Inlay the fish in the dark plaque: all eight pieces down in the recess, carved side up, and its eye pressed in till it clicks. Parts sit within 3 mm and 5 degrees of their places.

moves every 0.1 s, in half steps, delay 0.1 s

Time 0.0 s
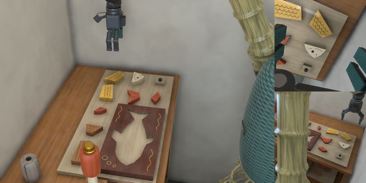C536 R479677584500600500510500599112e575576526

hold
B496500500
B485500500
B472500500
R507494498 B459500500
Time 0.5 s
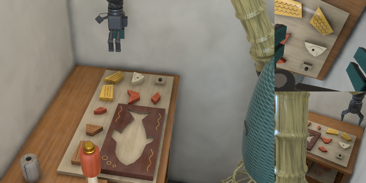C536 R488677583501600500510500599112e581576526

B449500500
B443500500
B440500499
B442500499
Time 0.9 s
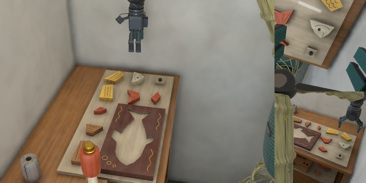C536 R509677581500600500510500599112e605576523

B447500500
B456500500
B468500500
B482500499
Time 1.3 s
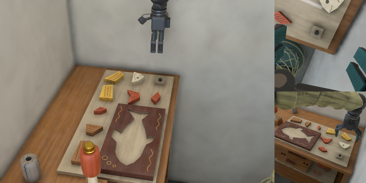C536 R530677579500600500510500599112e624576521

B494500503
B499500513
B500500527
R501496496 B501500541
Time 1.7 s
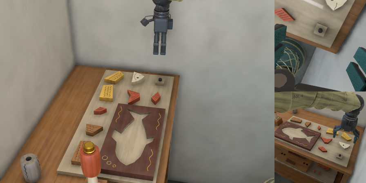C536 R525677569500600499505501600112e624576518

R498498496 B501500552
R496502496 B501500562
B500500569
R501498496 B500500573
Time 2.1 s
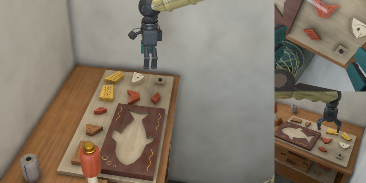C536 R510677533501600500486500599112e618576503

B500500574
B500500572
B500500567
B500500560
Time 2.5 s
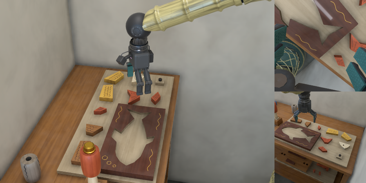C536 R504677491501600500465500594112e615576484

B500500549
R500500503 B500500536
B500500523
R500500506
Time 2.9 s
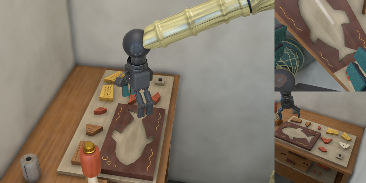C536 R503677472500600500457500590112e615576473

hold
hold
R500498500
hold
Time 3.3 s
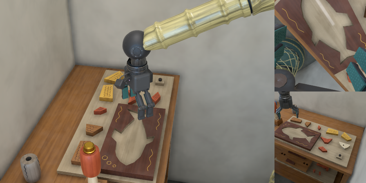C536 R503677472500600500456500590112e615576474

hold
R502500504500502500460
R506500517500514500460
R512498537500532500460
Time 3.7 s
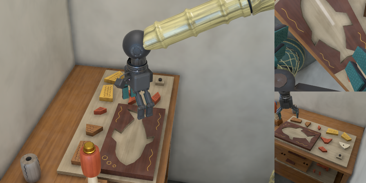C536 R504677475501600500464500593077e616576474

R520498563500554500460
R526498589500574500476
R530500604500586500500e514506474
R533500610500592500500e510496498
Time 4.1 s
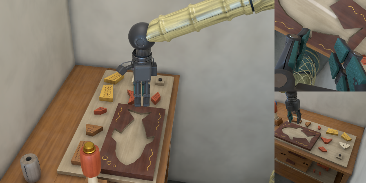C536 R510677495500600499520501598048e619576471

R533500610501594499500e506494508
R533500615501594499500e497504494
R533506612501594499500e490510487
R532512608503594500500e486502509
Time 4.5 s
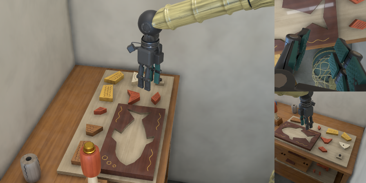C536 R517678519500600499580501561048e618575471

R532526608503594500500
R532542603501594499500
R523568580501594499500
R517588558501592499500
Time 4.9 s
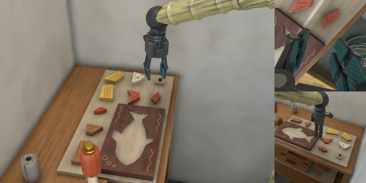C536 R523689539500600499600500493048e610579471

R511594535503582500500
R505584515503568500500e438558460
R502558504503548500500
R501536501501530501500
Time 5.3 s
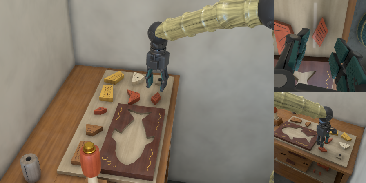C536 R524704543500600500588500452048e597590465

R503516500500514500500
hold
hold
hold
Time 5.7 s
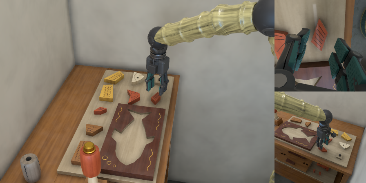C536 R524706543500600500585500447048e595592464

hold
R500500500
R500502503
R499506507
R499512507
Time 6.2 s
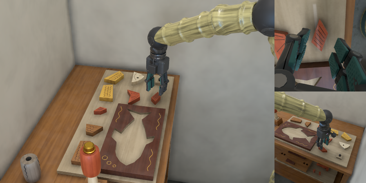C536 R524707543500600500585500447048e595592465

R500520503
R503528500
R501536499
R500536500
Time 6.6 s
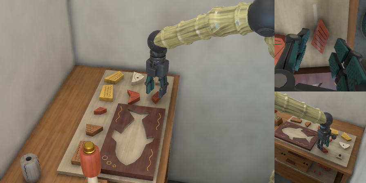C536 R524714544500600500585499447048e592593466

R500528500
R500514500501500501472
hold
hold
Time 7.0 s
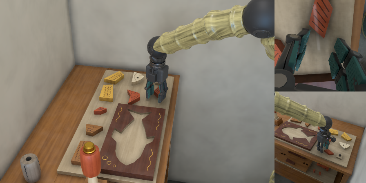C536 R524717544500600500585500447022e590594466

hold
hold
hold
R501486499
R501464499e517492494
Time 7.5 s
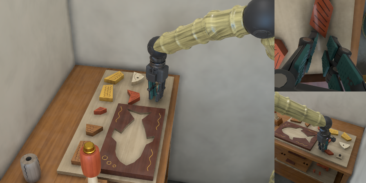C536 R524716544500600500585500447020e591594466

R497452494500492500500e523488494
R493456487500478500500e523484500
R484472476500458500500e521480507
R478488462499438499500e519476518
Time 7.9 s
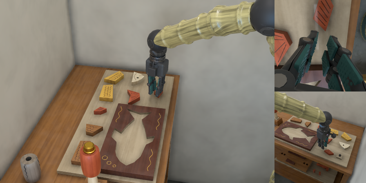C536 R523708542500600500590500457020e596590466

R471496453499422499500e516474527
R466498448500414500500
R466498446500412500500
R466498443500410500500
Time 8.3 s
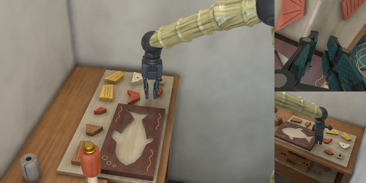C536 R516707532500600500599500515020e599585472

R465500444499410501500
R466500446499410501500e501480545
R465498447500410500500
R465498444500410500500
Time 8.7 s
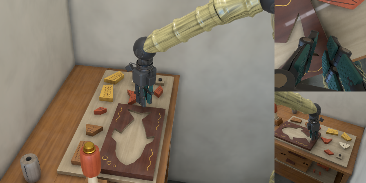C536 R509707520500600500567500575020e599581481

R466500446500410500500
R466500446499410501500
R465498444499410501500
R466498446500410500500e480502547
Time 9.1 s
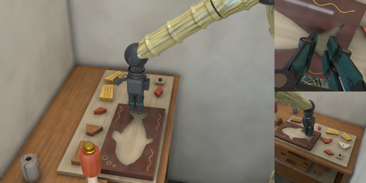C536 R501707508500600500504500600020e597579493

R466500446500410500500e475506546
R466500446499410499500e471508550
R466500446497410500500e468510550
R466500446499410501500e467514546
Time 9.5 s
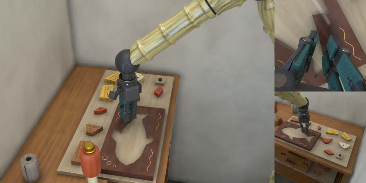C536 R492707494501600500433500574020e591581502

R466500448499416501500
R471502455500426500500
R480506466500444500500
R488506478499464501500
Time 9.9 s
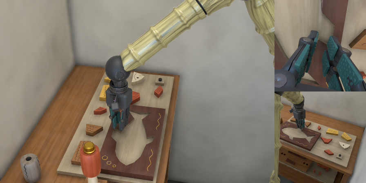C536 R486707486501600501405500531020e584585510

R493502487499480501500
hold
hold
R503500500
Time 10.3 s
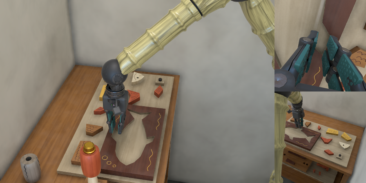C536 R485708483500600500402500519020e582586511

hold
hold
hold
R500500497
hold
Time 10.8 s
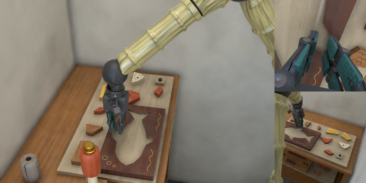C536 R485708483500600500402500519020e582586511

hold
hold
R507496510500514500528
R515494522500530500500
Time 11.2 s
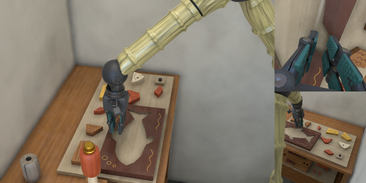C536 R486708485500600500403500526028e583585511

R525494538500552500500
R531494552500570500500
R535496562500580500500
R538498564500586500500e537482458
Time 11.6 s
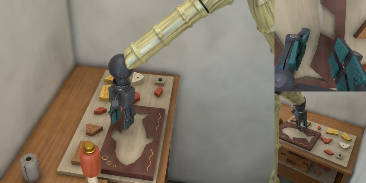C536 R492707494500600500425500566048e590581507

R540500566500590500500
R538500564501590499500
R537498566501588499500
R537498566500586500500
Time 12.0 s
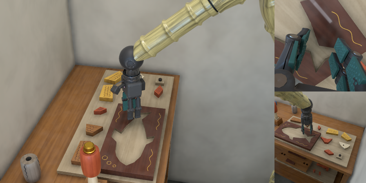C536 R501707511500600500491500600048e596578498

R540498566500588500500
R540500566501588499500e512504450
R538500564501588499500e506510448
R538500564501588499500e503512453
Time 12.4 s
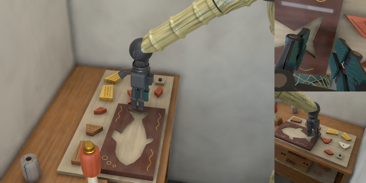C536 R508707523500600500548501588048e600578489

R540500566501588499500e499516458
R540500566500588500500e495518459
R537500566500588500500
R540500566501588499500
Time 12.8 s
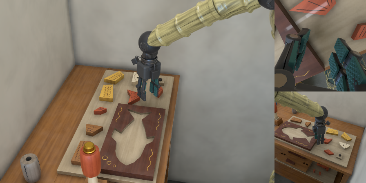C536 R518707539499600499595501530048e599581481

R538500564501588499500
R537502563501586499500
R534504557500576500500e474528475
R529506550500564500500
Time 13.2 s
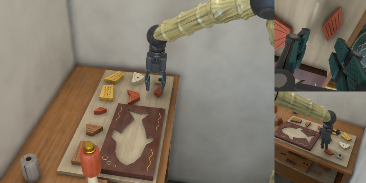C536 R525708551499600499597500476048e594587475

R520508534501546499500
R513510521501528499500
R506506508501512499500
hold
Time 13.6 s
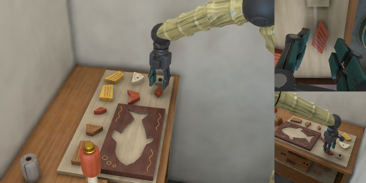C536 R528709556500600500588500453048e591590474

hold
R499510499
R499522499
R500530500
